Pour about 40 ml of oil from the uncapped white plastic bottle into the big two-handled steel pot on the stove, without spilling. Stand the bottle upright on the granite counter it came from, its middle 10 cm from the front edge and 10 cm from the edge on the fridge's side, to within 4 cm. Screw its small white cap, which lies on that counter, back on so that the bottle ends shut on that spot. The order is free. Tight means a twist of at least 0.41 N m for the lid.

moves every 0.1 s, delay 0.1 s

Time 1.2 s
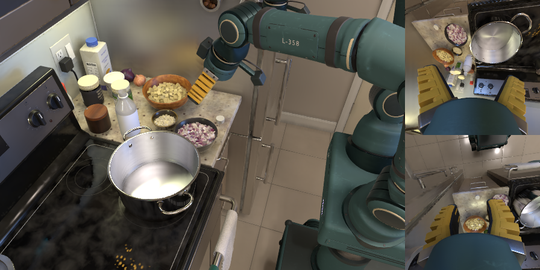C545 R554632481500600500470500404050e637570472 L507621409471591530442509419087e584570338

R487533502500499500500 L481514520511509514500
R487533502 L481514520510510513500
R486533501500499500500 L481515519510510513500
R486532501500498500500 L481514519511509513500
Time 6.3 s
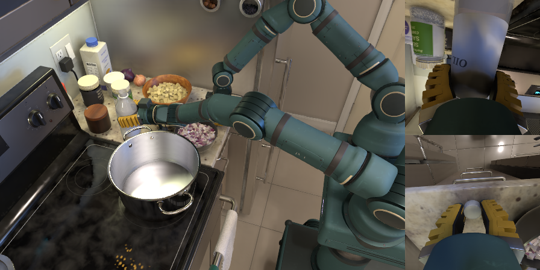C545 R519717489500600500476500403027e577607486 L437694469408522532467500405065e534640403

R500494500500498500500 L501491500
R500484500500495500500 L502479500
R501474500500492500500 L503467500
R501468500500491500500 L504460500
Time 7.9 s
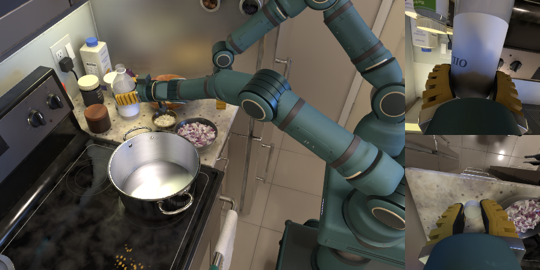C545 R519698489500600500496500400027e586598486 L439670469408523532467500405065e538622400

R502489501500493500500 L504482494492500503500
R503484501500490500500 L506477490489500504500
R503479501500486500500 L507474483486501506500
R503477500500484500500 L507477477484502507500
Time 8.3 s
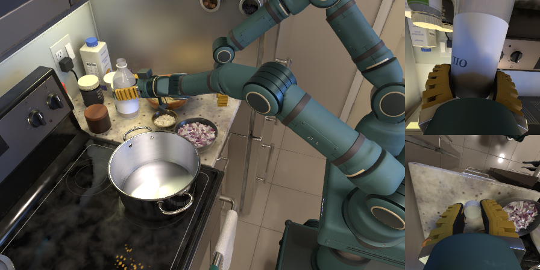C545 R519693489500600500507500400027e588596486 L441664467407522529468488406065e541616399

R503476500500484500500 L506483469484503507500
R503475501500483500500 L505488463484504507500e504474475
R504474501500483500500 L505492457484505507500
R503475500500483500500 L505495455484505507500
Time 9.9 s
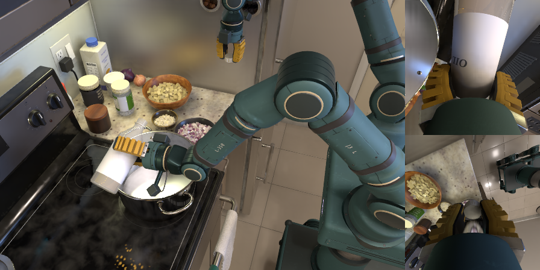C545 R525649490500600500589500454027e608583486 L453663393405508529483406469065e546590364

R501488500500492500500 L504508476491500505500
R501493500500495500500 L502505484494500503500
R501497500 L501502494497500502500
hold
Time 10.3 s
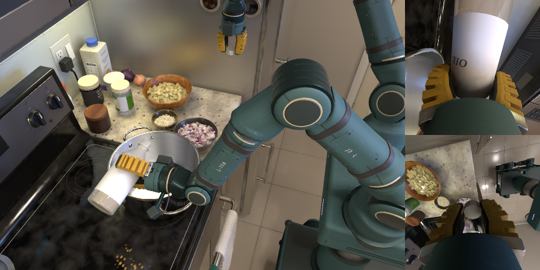C545 R526644491500600500594500467027e609583486 L455667382404505529490402483065e545592362

L500499500
R500500500
hold
hold
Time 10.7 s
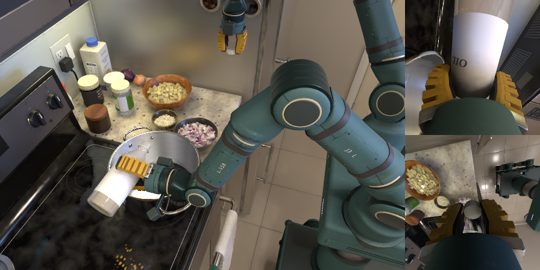C545 R526643491500600500594500467027e609583486 L455667381404504528491402483065e544592362

hold
hold
hold
hold
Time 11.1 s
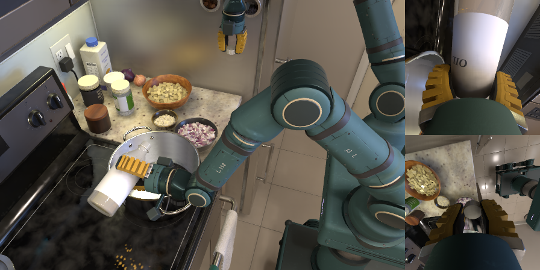C545 R526643491500600500594500467027e609583486 L455667381404504528491402483065e544592362

hold
hold
hold
hold
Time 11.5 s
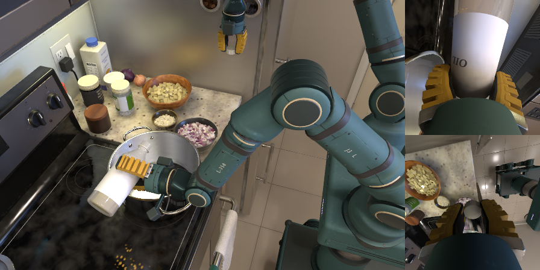C545 R526643491500600500594500467027e609583486 L455667381404504528491402483065e544592362

hold
hold
hold
hold
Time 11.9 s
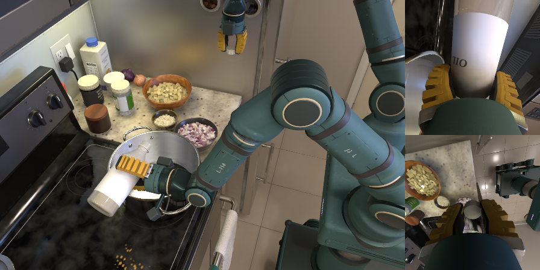C545 R526643491500600500594500467027e609583486 L455667381404504528491402483065e544592362

hold
hold
hold
hold
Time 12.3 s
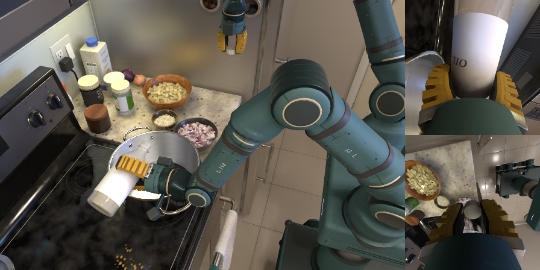C545 R526643491500600500594500467027e609583486 L455667381404504528491402483065e544592362

hold
hold
L500499500498500501500
L500498499496500502500
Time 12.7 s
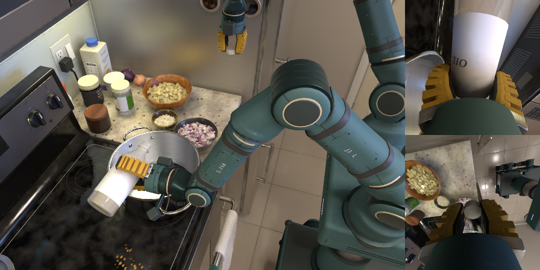C545 R526643491500600500594500467027e609583486 L455667381404504528491402483065e544592362

L500497499494500504500
L500496500492500505500
L500496501490500506500
L500496500490499506500
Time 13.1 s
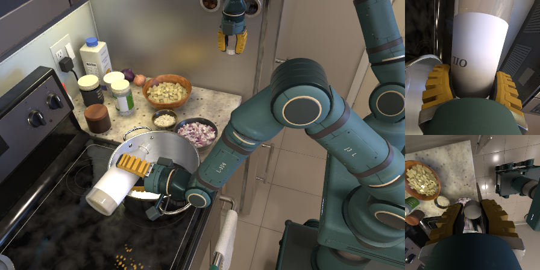C545 R526643491500600500594500467027e609583486 L455666381404502528496400492065e544592363

L500497499493499504500
L500497500496500502500
hold
L500499500499500501500
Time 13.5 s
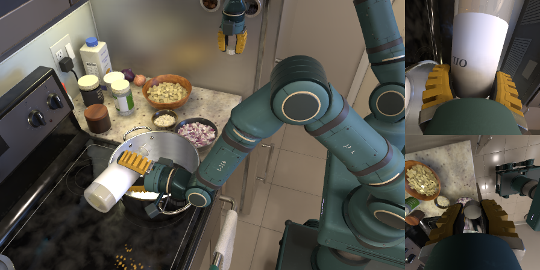C545 R526643491500600500594500467027e609583486 L455665381404499527501400503065e545592365

hold
hold
hold
hold
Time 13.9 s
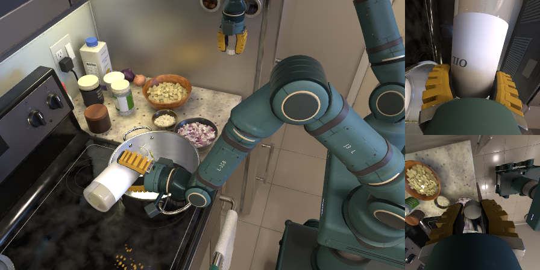C545 R526643491500600500594500467027e609583486 L455665381404499527502400504065e545592365

hold
hold
hold
hold
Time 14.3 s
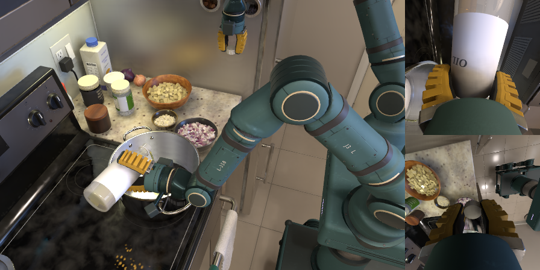C545 R526643491500600500594500467027e609583486 L455665381404499527502400504065e545592365

hold
hold
hold
hold
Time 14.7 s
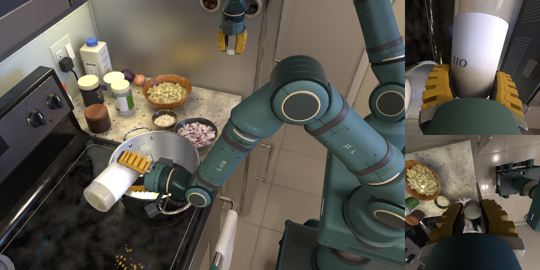C545 R526643491500600500594500467027e609583486 L455665381404499527502400504065e545592365

hold
hold
hold
hold
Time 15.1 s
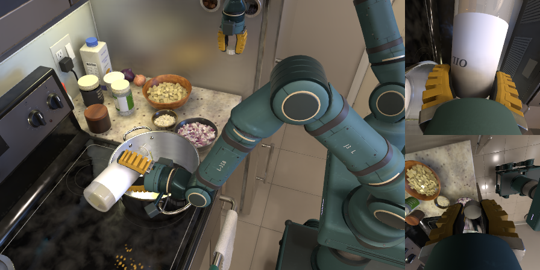C545 R526643491500600500594500467027e609583486 L455665381404499527502400504065e545592365

hold
hold
hold
hold
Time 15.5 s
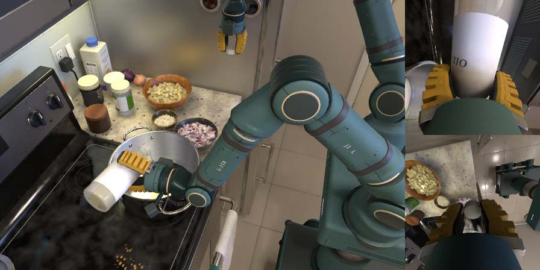C545 R526643491500600500594500467027e609583486 L455665381404499527502400504065e545592365

hold
hold
hold
hold
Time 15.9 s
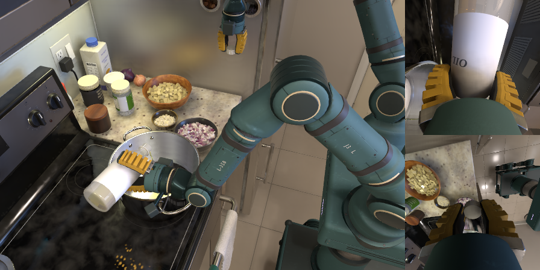C545 R526643491500600500594500467027e609583486 L455665381404499527502400504065e545592365

hold
hold
L500500500501500499500
L501500500503500498500
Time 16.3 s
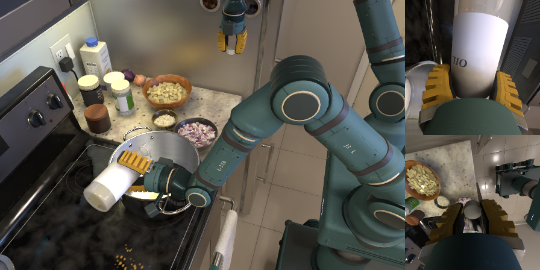C545 R526643491500600500594500467027e609583486 L455665381404499527502400504065e545592365

L501501501507500496500
L501502501510500494500
L501502502512500493500
L502501503514500492500
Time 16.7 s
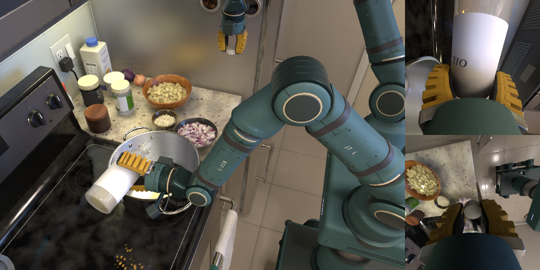C545 R526643491500600500594500467027e609583486 L455665381404501527497400496065e545592363

L502501504515500492500
L504500507515501492500
L507496516515501491500
L511492524515501491500
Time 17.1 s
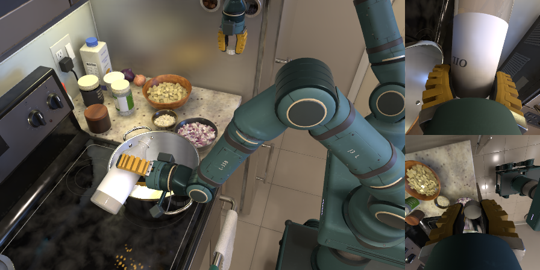C545 R526643491500600500594500467027e609583486 L456666383404507528486405474065e546590360

L516488535515502491500
L518485541514503491500
L519483545514503492500
L521483546514502492500
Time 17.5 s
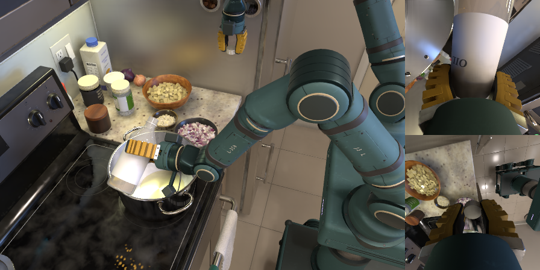C545 R526643491500600500594500467027e609583486 L461662395406513533472416453065e551586360

L521485547514502491500
L521487547514503491500
L521491548513503492500
L521494548512503492500
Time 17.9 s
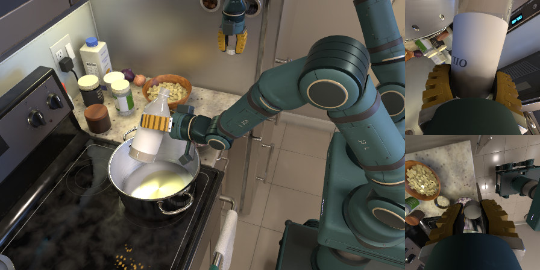C545 R526643491500600500594500467027e609583486 L470656415410517539460433438065e557582363

L522498549512504492500
L522500549511504492500
L521502547510503493500
L522503549510504493500
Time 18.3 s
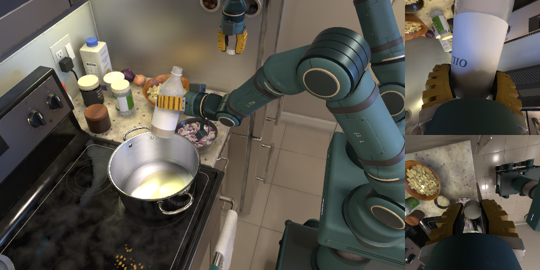C545 R526643491500600500594500467027e609583486 L480654439415520548448454428065e558582370

L521507547510504493500
L521510545509503493500
L521515546508503493500e493516525
L521518544507503494500
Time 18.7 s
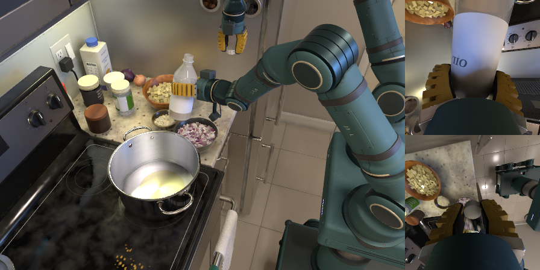C545 R526643491500600500594500467027e609583486 L490657461420522556440471425065e556586381

L520520543507503494500
L521520544507504494500
L521520544507503494500
L520520543506503495500
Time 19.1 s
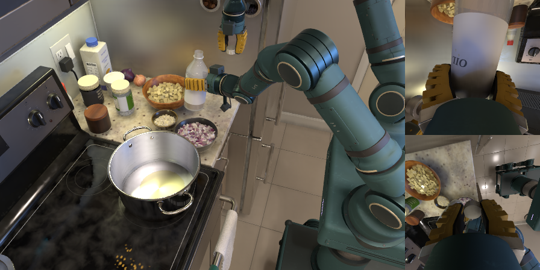C545 R526643491500600500594500467027e609583485 L497665478424522561435484426065e554595393

R498503502 L519523540505503495500
R495508505 L517526536504502496500
R489515509 L514530531503502497500
R485521513 L510531525
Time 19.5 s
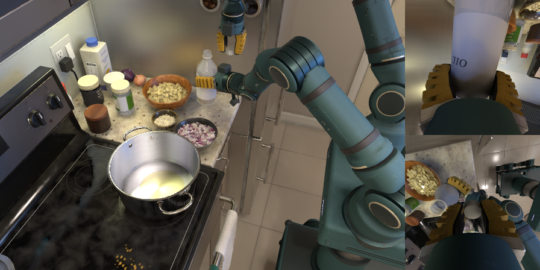C545 R525645492500600500594500467027e608584486 L507676499429523566431497427065e553606406

R483523516 L507530519
R483522519 L505527514
R484518521 L504521508
R485513522 L502515504
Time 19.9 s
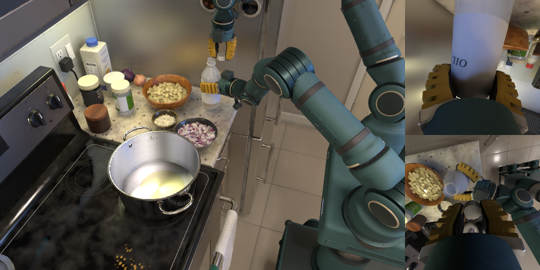C545 R517654499500600500594500467027e600590490 L510689508430523567431499428065e553618416

R488507520 L500508502501500500500
R492504516 L500504500
R494502511
R496501507
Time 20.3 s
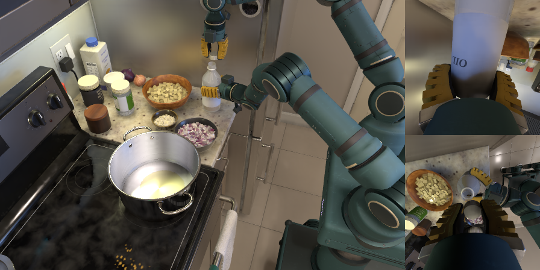C545 R512658507500600500594500467027e594597493 L510694509430522568431499428065e553622418

hold
hold
hold
hold
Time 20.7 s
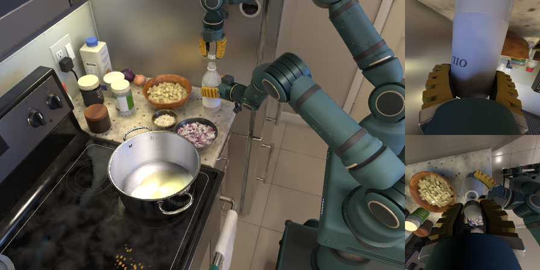C545 R511659509500600500594500467027e593598493 L511694509430522568430499428065e553622418

R500500500
hold
hold
R499506500
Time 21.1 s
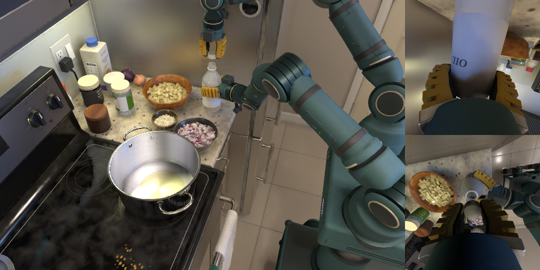C545 R511659509500600500594500467027e593598493 L511694509430522568430499428065e553622418

R499512501
R499516501
R500516501
R500514500
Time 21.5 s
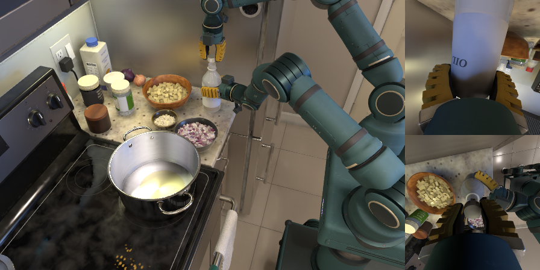C545 R510663509500600500594500467027e592599494 L511694509430522568430499428065e553622418

R500510500
R500508500
R500505500
R500502500
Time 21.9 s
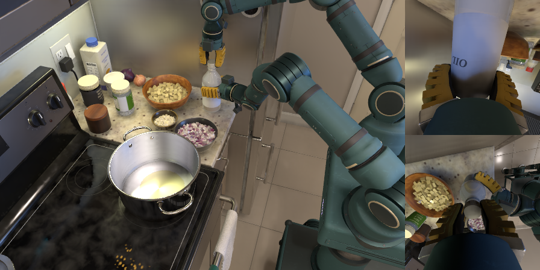C545 R510668509500600500594500467027e592601495 L511694509430522568430499428065e553622418

hold
hold
R500502500500509500500
R500503500500526500500
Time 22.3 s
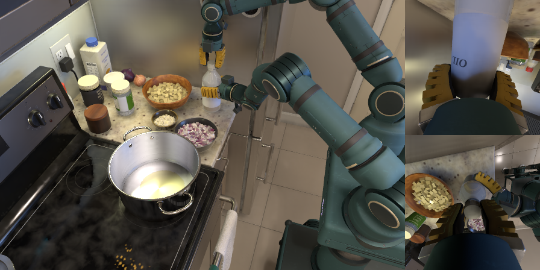C545 R510669510500600500594500467027e592601495 L511694509430522568431500428065e553622418

R500505500500538500500
R500505500500542500500
R500505500500542500500
R499505500500543500500
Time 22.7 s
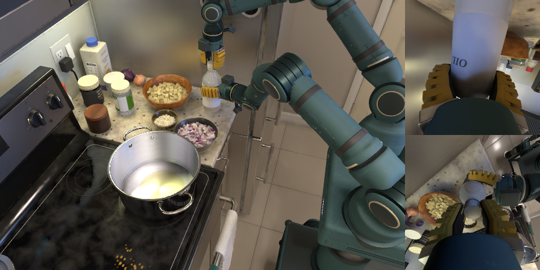C545 R511669510500600500567501426027e591599492 L511694509430522568430499428065e553622418

R499505500499543500500
R499505500499543500500
R499505500500543500500
R499505500500543499500
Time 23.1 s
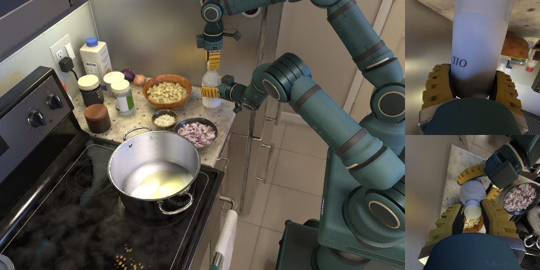C545 R511669509500600500510500401027e589597489 L511694509430522568431499428065e553622418

R500505501500543500500
R500504501500543500500
R500505501499543500500
R499505501499543500500
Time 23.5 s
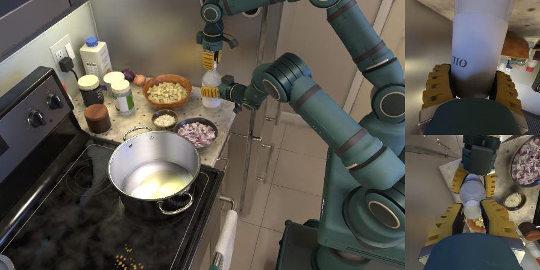C545 R511669509500600500448500414027e588596485 L511694509430522568430499428065e553622418

R499505501500543499500
R500504501500542499500
R500505501500542500500
R500505501500543500500
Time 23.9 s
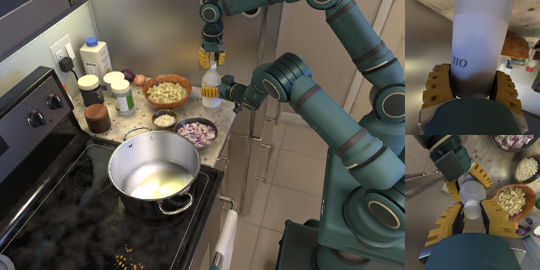C545 R510669509500600500407500462027e586595482 L511694509430522568430499428065e553622418

R500505501500543500500
R500505501500543500500
R500505501500542500500
R500505501499543500500
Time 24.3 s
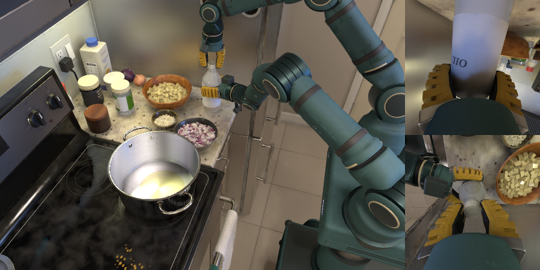C545 R510669509500600500403500525027e584594478 L511694509430522568430499428065e553622418

R500505501499543500500
R500504501500542500500
R500505501500543500500
R501505501500542500500
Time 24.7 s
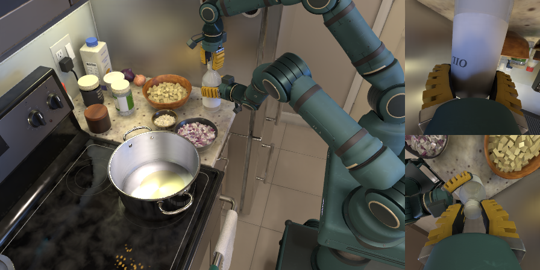C545 R510669509500600500432500573027e582593474 L511694509430522568430499428065e553622418

R501505501500543500500
R501504501500543500500
R500505501500538500500
R500505500500531500500
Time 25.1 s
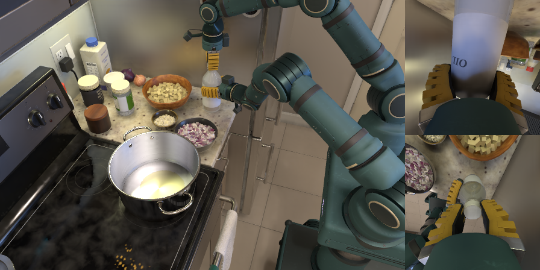C545 R510669509499600500489500599027e580593470 L511694509430522568430499428065e553622418

R501505500500523499500 L499500500500499499490
R501505500499513499500 L498500501500499500490
L496500501500498500460
R500504499 L496500501500498500490
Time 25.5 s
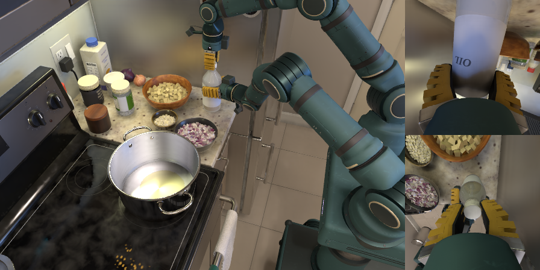C545 R510669510500600500528500596027e578594468 L512694509431522569429499429063e553622417

L496500501500498500490
L496500501500498500490
hold
R501505499500502500500
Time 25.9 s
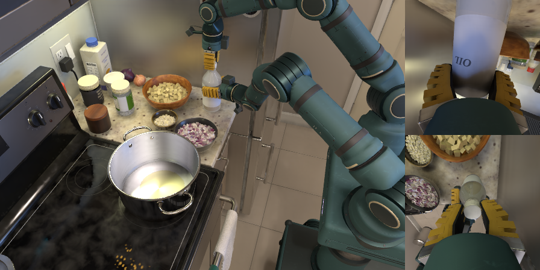C545 R510669510500600500529500596027e578594468 L512694509431522569429500429063e553622417

hold
hold
R499501501500500500500 L499500500500500500500
hold
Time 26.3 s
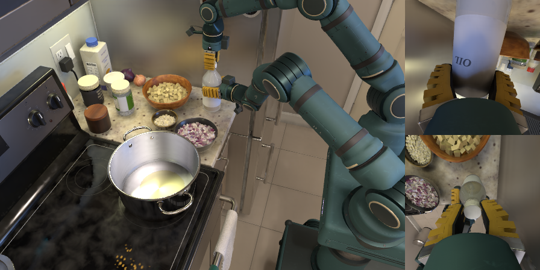C545 R510669510499600500529500596027e579593468 L512694509431522569429500429063e553622417

hold
R500501500 L500500500
hold
R500500500500500500500 L500500500500500500500
